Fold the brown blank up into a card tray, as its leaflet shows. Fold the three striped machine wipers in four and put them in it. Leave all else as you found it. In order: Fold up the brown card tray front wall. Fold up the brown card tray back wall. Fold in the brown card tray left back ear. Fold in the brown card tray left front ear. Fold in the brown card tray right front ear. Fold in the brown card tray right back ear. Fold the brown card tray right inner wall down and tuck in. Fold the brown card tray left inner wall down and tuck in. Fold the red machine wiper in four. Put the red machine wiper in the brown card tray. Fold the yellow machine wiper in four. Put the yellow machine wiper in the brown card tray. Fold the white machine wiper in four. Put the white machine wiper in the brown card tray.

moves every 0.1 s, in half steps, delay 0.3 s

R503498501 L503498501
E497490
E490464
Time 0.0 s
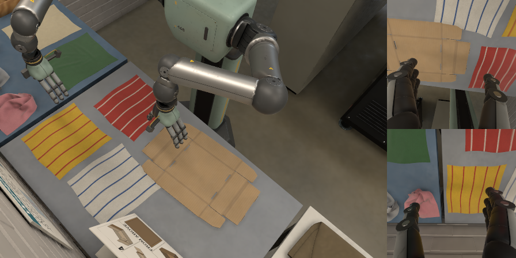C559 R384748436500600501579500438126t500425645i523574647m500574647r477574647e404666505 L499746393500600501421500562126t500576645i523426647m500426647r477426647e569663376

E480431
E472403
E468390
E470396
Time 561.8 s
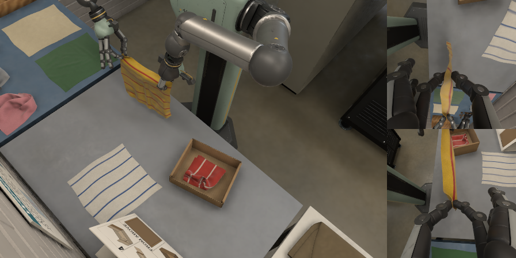C559 R453730466548579462440499420000t500494645i523578645m500509648r477587641e411668568 L498730431486598511439500421000t500508646i523423645m500491648r477423645e562636377

hold
hold
hold
R500504497 L500504497
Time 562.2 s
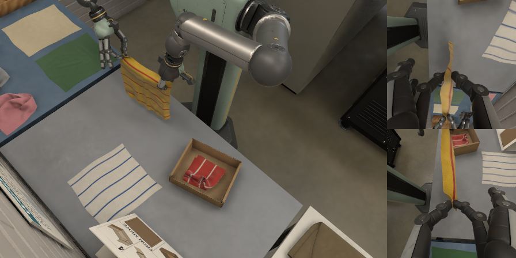C559 R453730466548579462440499420000t500494645i523578645m500509648r477587641e411668568 L498730431486598511439500421000t500508646i523423645m500491648r477423645e562637377

R498510494 L499510493
R495514494 L498516491
R493516491 L496518488
R493518488 L493518488
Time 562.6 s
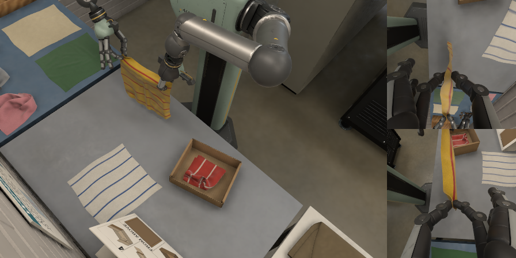C559 R453731466549579462440499420000t500494645i523578645m500509648r477587641e411668568 L498731431486598511439500421000t500508646i523423645m500491648r477423645e562637377

R493518488e490488485 L493518488
R492518486498500501500 L492518486
R489518483 L489518483
R487518480 L488518481
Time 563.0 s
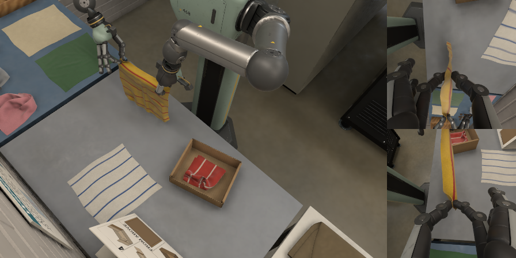C559 R450735463549579463440499420000t500494645i523578645m500509648r477587641e410667565 L496735428486598511439500421000t500508646i523423645m500491648r477423645e561640376

R485516478e487500474 L485518478
R486516476 L485518474
R483518475 L483518475
R482520474 L483518475
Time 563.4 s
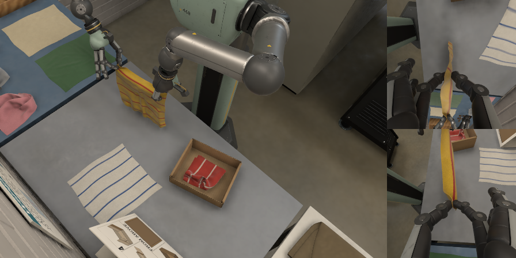C559 R447739459548579462440499420000t500494645i523578645m500509648r477587641e408665561 L493739424486598511439500421000t500508646i523423645m500491648r477423645e559643375

R483520475 L483520475498500501500
R483520475 L483522475
R483522475 L483522475
R483522475 L482522474e490510500
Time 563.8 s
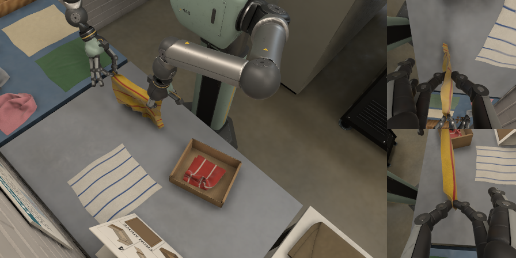C559 R443743454548579462440499420000t500494645i523578645m500509648r477587641e405665555 L489743419486598511439500421000t500508646i523423645m500491648r477423645e558646375

R483522475 L483524475
R483522475 L483522475
R483524475 L485522474
R485524474e492498463 L483522475
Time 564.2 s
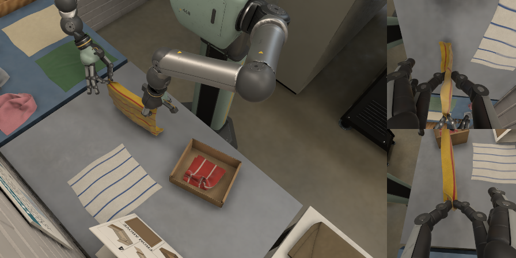C559 R439749448548579462440499420000t500494645i523578645m500509648r477587641e403665548 L484749413486598510439500421000t500508646i523423645m500491648r477423645e556649374

R484522477e494500464 L484524477
R484520477e496504465 L485524478
R485522478e496504465 L485522478
R485522478 L485520478
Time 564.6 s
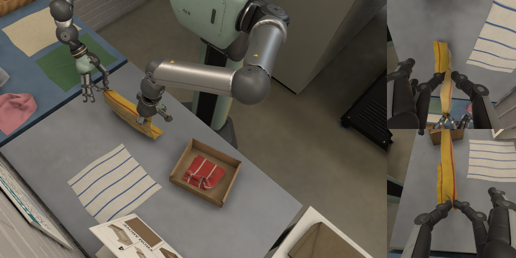C559 R434754443548579462440499420000t500494645i523578645m500509648r477587641e402666541 L480754407486598510439500421000t500508646i523423645m500491648r477423645e553652374

R485522478 L485520478
R487520480 L487520480
R488518481 L488520481
R489516483 L490518485
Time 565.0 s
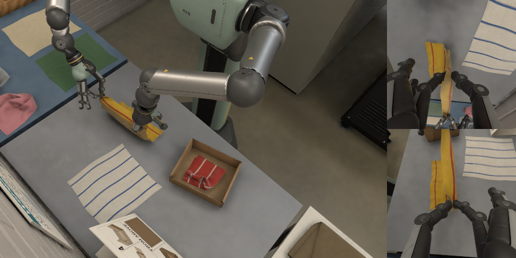C559 R430760438548579462440499420000t500494645i523578645m500509648r477587641e401667534 L476759402486598510439500421000t500508646i523423645m500491648r477423645e551655374

R490514485 L490516485
R492516486 L492514486
R493514488 L493514488
R494512489 L494512489
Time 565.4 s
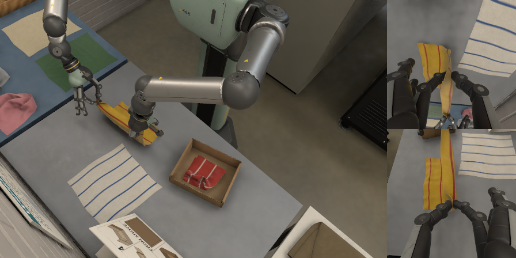C559 R427764434548579462440499420000t500494645i523578645m500509648r477587641e401668529 L473764398486598510439500421000t500508646i523423645m500491648r477423645e548659375

R495510491 L497510492
L499504496
L502500499
hold
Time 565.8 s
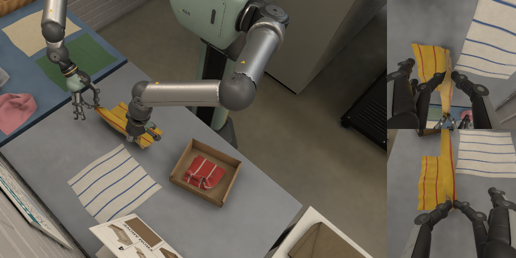C559 R425768431548579462440499420000t500494645i523578645m500509648r477587641e401670525 L471767396486598510439499421000t500508646i523423645m500491648r477423645e547661375

hold
hold
R505500503 L505500503
R508500507 L508502507
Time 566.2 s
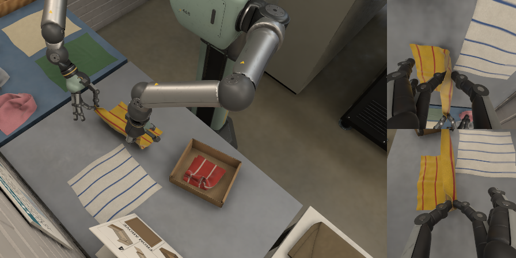C559 R425768431548579462440499420000t500494645i523578645m500509648r477587641e401671524 L470767395486598510439499421000t500508646i523423645m500491648r477423645e546661375

R510502510498500501500 L510502510
R511502511497500502500 L511502511
R513504513498500504500 L513504513
R514504514498500504500 L514506514
R515506516498500504500 L514508514502500499500
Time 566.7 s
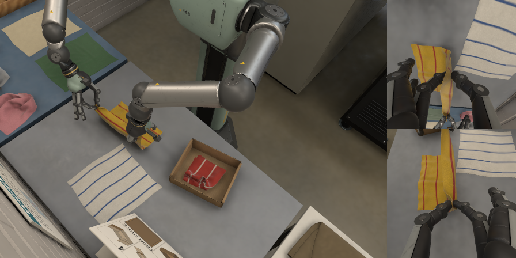C559 R426768432548579462440498420000t500494645i523578645m500509648r477587641e401671525 L471768396486598510439499421000t500508646i523423645m500491648r477423645e547662375

R516508518498500504500 L515508516
R518508519498500504500 L515510519e502500499
R518508519497500505500 L515510519
R518508519497500505500 L518510519
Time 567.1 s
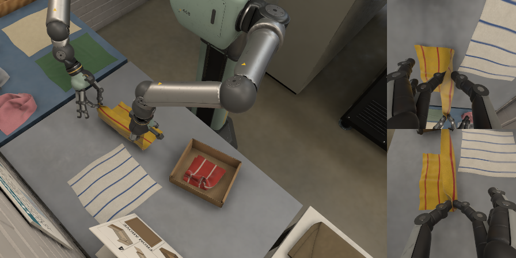C559 R428770435546580460440495420000t500494645i523578645m500509648r477587641e401672529 L473769399486598510439500421000t500508646i523423645m500491648r477423645e547663375

R518510519497500505500 L518510519
R518512519497500505500 L518512519
R518514519497500505500 L518514519
R519514521497500505500 L518516519
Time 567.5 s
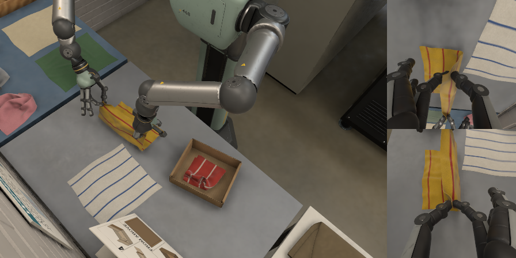C559 R431772439543580459440491420000t500494645i523578645m500509648r477587641e401673533 L476772403486599511439500421000t500508646i523423645m500491648r477423645e548663374

R519514521497500505500 L519516521
R519516521498500507500 L519516521
R518518519498500507500 L518518519
R516518518497500505500 L518518516
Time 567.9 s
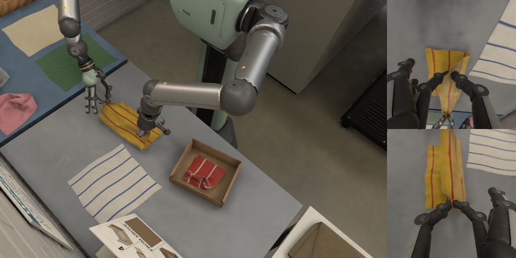C559 R435775443540581457441487421000t500494645i523578645m500509648r477587641e401675538 L480775407486598511439500421000t500508646i523423645m500491648r477423645e548666374

R516518518497500505500 L515518516
R515518516497500505500 L514520514
R514518514497500505500e504518515 L514520514
R513520513497500505500e504522512 L513520513
